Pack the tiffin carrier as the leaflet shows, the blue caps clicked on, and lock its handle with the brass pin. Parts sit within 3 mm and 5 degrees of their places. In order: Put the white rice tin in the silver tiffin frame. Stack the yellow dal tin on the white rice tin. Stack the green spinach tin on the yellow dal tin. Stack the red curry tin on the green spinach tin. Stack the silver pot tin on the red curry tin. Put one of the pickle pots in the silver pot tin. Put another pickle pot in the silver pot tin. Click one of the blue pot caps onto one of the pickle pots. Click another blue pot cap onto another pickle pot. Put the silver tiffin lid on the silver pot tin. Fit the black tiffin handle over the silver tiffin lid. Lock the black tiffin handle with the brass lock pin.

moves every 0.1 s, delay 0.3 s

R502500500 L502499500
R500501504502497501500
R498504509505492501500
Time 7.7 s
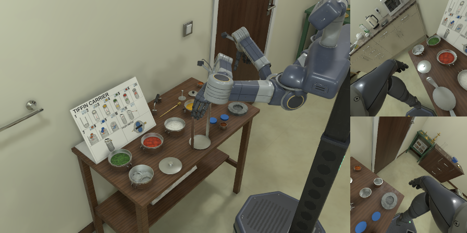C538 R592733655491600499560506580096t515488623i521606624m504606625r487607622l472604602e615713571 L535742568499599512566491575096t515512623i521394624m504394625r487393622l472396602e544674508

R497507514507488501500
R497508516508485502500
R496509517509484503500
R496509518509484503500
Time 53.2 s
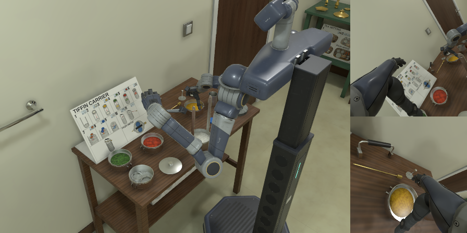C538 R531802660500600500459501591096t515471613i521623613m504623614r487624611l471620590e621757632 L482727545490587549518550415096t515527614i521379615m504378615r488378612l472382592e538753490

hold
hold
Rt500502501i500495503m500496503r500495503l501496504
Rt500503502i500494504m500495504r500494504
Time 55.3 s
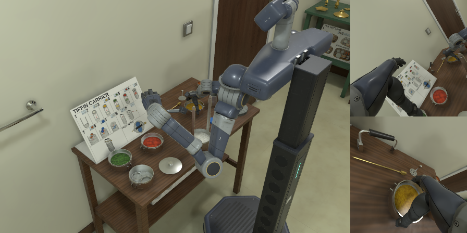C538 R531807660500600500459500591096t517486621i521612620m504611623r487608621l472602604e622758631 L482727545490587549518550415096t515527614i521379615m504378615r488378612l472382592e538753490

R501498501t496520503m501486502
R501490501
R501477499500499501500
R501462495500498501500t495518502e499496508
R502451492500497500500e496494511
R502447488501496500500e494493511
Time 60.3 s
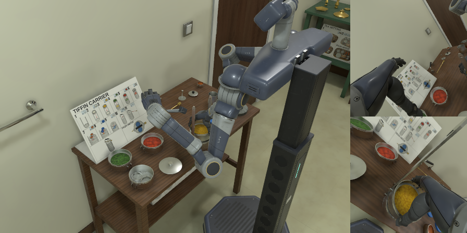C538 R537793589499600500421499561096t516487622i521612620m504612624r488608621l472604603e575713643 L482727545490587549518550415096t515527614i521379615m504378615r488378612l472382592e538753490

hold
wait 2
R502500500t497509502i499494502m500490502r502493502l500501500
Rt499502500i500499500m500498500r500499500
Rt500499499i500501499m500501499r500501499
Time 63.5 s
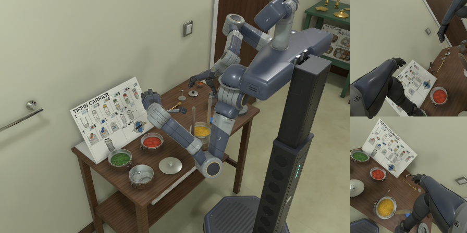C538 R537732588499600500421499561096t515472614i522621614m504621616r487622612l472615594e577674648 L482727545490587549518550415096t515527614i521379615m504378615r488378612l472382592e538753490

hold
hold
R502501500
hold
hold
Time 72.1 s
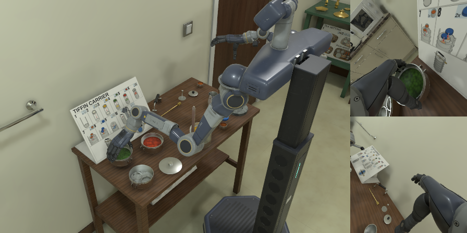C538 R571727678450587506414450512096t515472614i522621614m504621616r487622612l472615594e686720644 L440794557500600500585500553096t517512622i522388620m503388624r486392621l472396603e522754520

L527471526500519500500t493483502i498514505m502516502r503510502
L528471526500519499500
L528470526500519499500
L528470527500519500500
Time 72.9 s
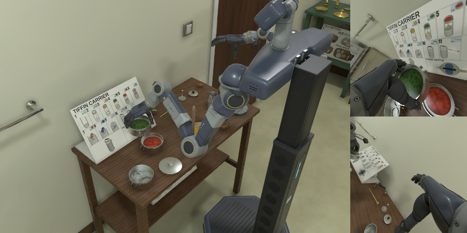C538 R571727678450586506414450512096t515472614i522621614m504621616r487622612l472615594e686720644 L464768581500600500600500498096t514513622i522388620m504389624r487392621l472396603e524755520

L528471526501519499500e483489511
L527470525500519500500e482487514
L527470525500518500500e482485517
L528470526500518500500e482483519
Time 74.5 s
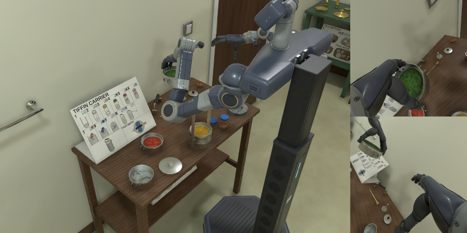C538 R571727678450586506414450512096t515472614i522621614m504621616r487622612l472615594e686720644 L505726621501600500553500415096t515513622i521388620m504389624r487392621l472396603e504732548

hold
Lt497485502m501517503r503511502
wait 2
B497500500
B486500500
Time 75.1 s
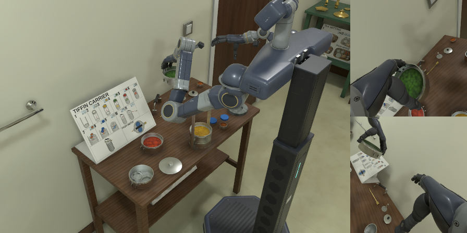C538 R571727678450586506414450512096t515472614i522621614m504621616r487622612l472615594e686720644 L505726621501600500554500416096t516513622i521388620m504389624r487393621l472396603e504732548

L501498497 B472500500
B458499500
Lt494484502r504510502 B449499500
B443499500
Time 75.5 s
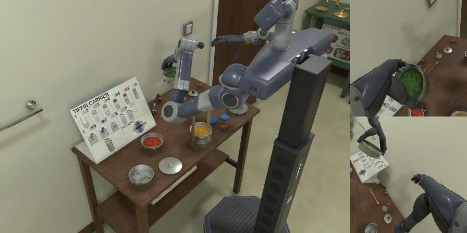C538 R573727676451587506414450512096t515472614i522621614m504621616r487622612l472615594e691720640 L507727619501600499554499416096t516513622i521388620m504389624r487393621l472396603e508732544

B442499500
B446499500
B454500500
B464500500
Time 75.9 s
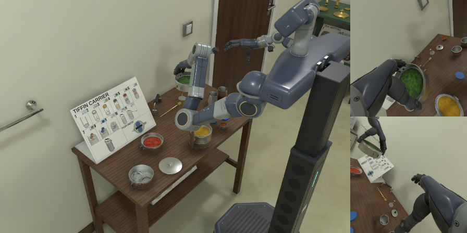C538 R592726659450586507415449512096t515472614i522621614m504621616r487622612l472615594e709720623 L526726602500600500554500416096t516514622i521388620m504389624r487393621l472396603e527732527

B478500500
B492500500
hold
hold
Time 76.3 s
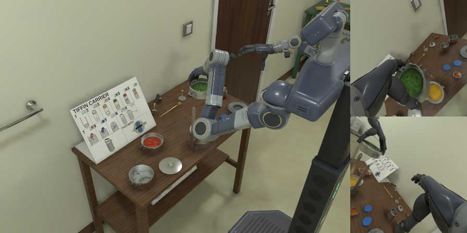C538 R606726647450586506415450512096t515472614i522621614m504621616r487622612l472615594e721720613 L540726590500600500554500416096t516514622i521388620m504389624r487393621l472396603e539732516

hold
hold
hold
hold
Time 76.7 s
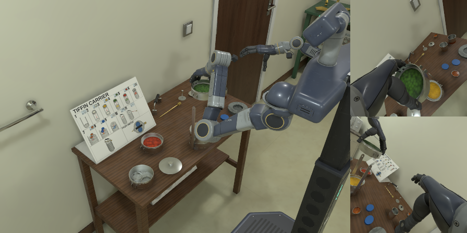C538 R605727647450587506414450512096t515472614i522621614m504621616r487622612l472615594e721720613 L539727590501600500554499416096t516513622i521388620m504389624r487393621l472396603e539732516

hold
hold
hold
L500507500500501501500
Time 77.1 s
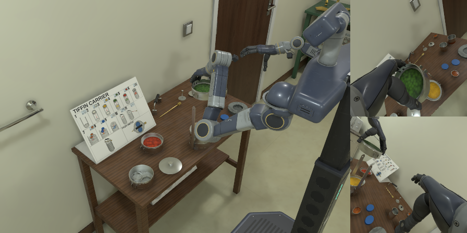C538 R606726646450586506414450512096t515472614i522621614m504621616r487622612l472615594e721720613 L540726589501600500554500416096t516513622i521388620m504389624r487393621l472396603e539732516

L500515501500501502500t493483502i498513504m502516502
L500518501
L499518500
L500518500
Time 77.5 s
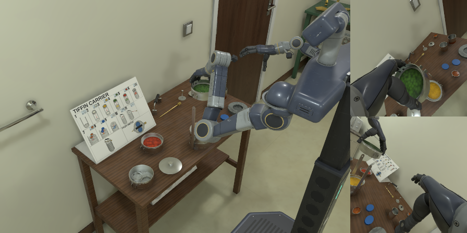C538 R606727647450586506414450512096t515472614i522621614m504621616r487622612l472615594e721720613 L539729590500600500553500415096t516513622i521388620m504389624r487393621l472396603e540734515

L500518499
L501519498
L501519498
L500520498
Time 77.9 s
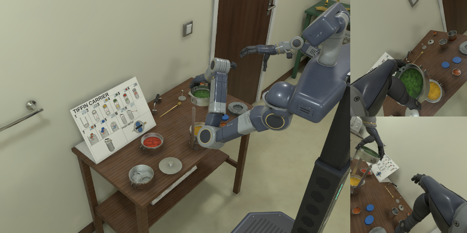C538 R606727647450586506414450512096t515472614i522621614m504621616r487622612l472615594e721720613 L539738591499600500553500415096t515513622i522388620m505389624r488392621l472396603e543740511

L500522498t495483502i497512504
L500530499e513515485
L500539499e517518482
L500544499e522520482
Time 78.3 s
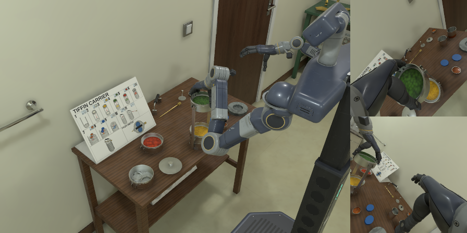C538 R606727647450586506414450512096t515472614i522621614m504621616r487622612l472615594e721720613 L539747591499600500553500415096t515513622i522388620m505389624r488392621l472396603e548746507

L500545499e523519483
L501542499e522515485
L501537498e519512488
L500526498t496483502i496513504e513508492
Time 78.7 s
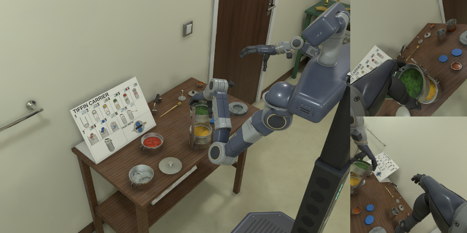C538 R606727647450586506414450512096t515472614i522621614m504621616r487622612l472615594e721720613 L539766591499600500553500415096t515513622i522388620m505389624r488392621l472396603e557754499

L500515499e507504495
L500509499e504502497
L500506498e503502498
L500503498e501501499
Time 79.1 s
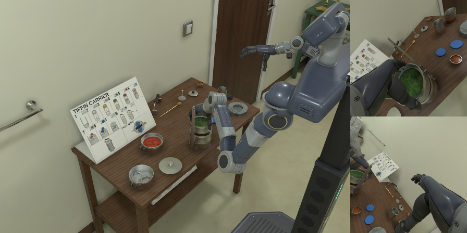C538 R606727647450586506414450512096t515472614i522621614m504621616r487622612l472615594e721720613 L539781591499600500553500415096t515513622i521388620m505389624r488392621l472396603e564758496

L501500499
hold
hold
L500500499t498492502i498507503m500508502r502505502
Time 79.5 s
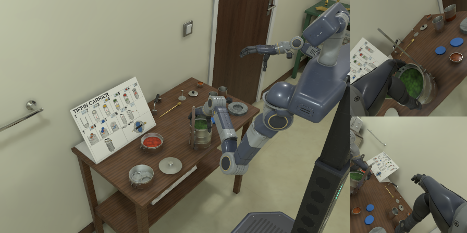C538 R606727647450586506414450512096t515472614i522621614m504621616r487622612l472615594e721720613 L539783591499600500553501415096t516513622i521388620m505389624r488392621l472396603e565758495

Lt500499500i500500501m500500501r500500501
Lt500501500i500499499m500499499r500499499l500498499
Lt500502500i500499498m500498498r500498498l500497498
Lt500502499i499498497m500497497r500496497l500496497
Lt500504498i499492494m500493495r500492495l500493495
Lt500511492i500486489m500489491r500487491l500489492
Lt498513490i500491493m500493494r500492494l500491492
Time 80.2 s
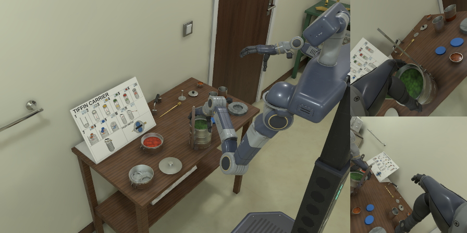C538 R606727647450586506414450512096t515472614i522621614m504621616r487622612l472615594e721720613 L539783591499600500553500415096t516519621i522385619m504386623r487390620l472394601e565758495

Lt497506495i500498499m500498498l500495496
Lt500499500i500504504
Lt501497502i500506505
Lt501498501m500501500
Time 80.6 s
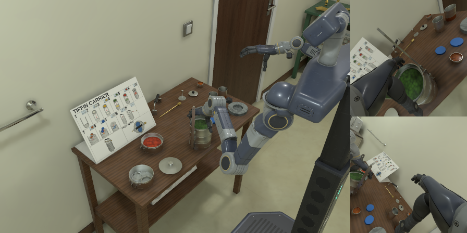C538 R606727647450586506414450512096t515472614i522621614m504621616r487622612l472615594e721720613 L539783591499600500553500415096t515531612i521373609m504377615r487378612l472385594e564758495

hold
hold
L501495499
L501487499
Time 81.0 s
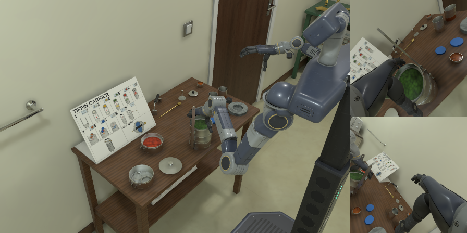C538 R606727647450586506414450512096t515472614i522621614m504621616r487622612l472615594e721720613 L539783591499600500553500415096t515527614i521379615m504378616r487379612l472382592e564758495

L500477499
L499467498
L500459498
L501453499e474482515
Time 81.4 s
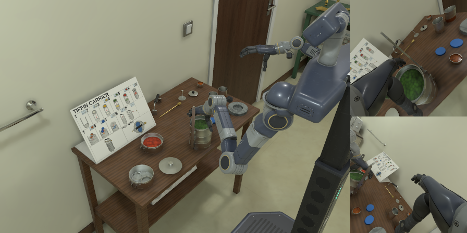C538 R606727647450586506414450512096t515472614i522621614m504621616r487622612l472615594e721720613 L539780591499600500553500415096t515527614i521379615m504379616r487379612l472382592e562757497

L500449499e471478517
L500448499e473476520
L500449499e476475522
L500450499e477473522
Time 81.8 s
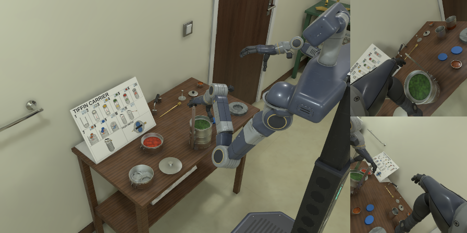C538 R606727647450586506414450512096t515472614i522621614m504621616r487622612l472615594e721720613 L539761591499600500553501415096t515527614i521379615m504379616r487379612l472382592e552750503

L501457499e482475519
L500468498e488480514
L500481498e493488508
hold
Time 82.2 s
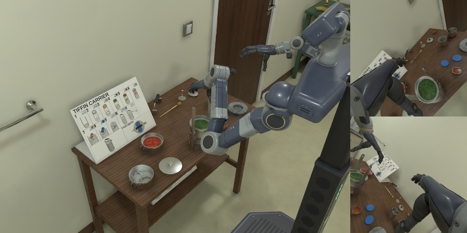C538 R606727647450586506414450512096t515472614i522621614m504621616r487622612l472615594e721720613 L539739591499600500553501415096t515527614i521379615m504379615r487379612l472382592e542738512

L500498499
hold
hold
L489503496504500503500t500502499i500498499m500499499r500498499l500498498
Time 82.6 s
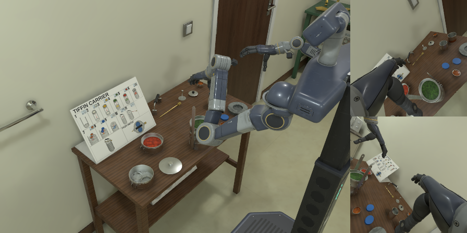C538 R606727647450586506414450512096t515472614i522621614m504621616r487622612l472615594e721720613 L539732591499600500553500415096t515527614i521379615m504379615r487379612l472382592e540735514

L478507494508500505500
L466510492511499507500
L457512491514498509500m500499500
L453514491515498509500
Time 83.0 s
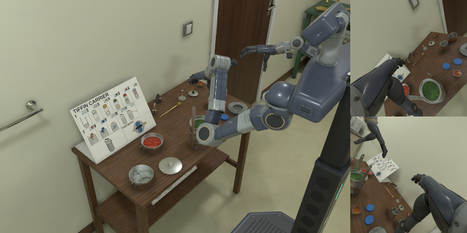C538 R606727647450586506414450512096t515472614i522621614m504621616r487622612l472615594e721720613 L536733591496600504553505415096t515528614i521378614m504378615r487377611l471381591e542738510

L452515491514498509500
L451515492511498508500
L451515492509498506500e508507483
L450516492506498503500
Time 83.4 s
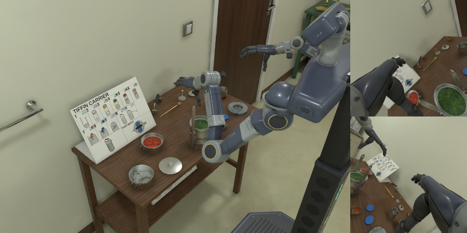C538 R606727646450586506414450512096t515472614i522621614m504621616r487622612l472615594e721720613 L516738588484596523553528420096t515529613i521378614m504377615r487377611l471380590e550749496

L450516493503498501500
L452520494500498500500
L457528495497498498500
L468537497494498495500
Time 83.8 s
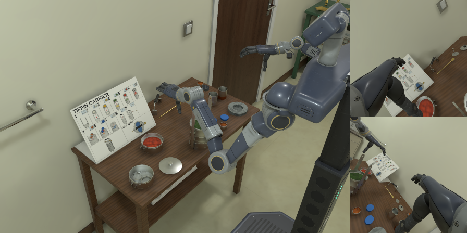C538 R606727647450586506414450512096t515472614i522621614m504621616r487622612l472615594e721720613 L494745586476591533552541425096t515529613i521378614m504377615r487377611l471380590e551750491

L479544499491498493500
L489549500489498492500
L497551501489499491500
L500551501488499491500
